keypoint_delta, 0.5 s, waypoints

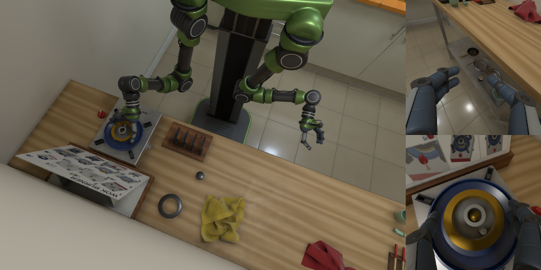R -338 1089 478, -49 76 -44, -73 -7 68, 122, tips 0 -70 146, 12 70 146, -12 69 147. L 622 1148 447, 42 57 -70, -86 0 -51, 50, tips 0 34 145, 12 -33 147, -12 -33 147. Base. Camera 1190, 4 92 39, 100 -4 0

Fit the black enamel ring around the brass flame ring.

R561439450515517514513519526t500500500i500500500m500500500 L500500500496500498504500502t500500500i500500499m500500499 B500500500
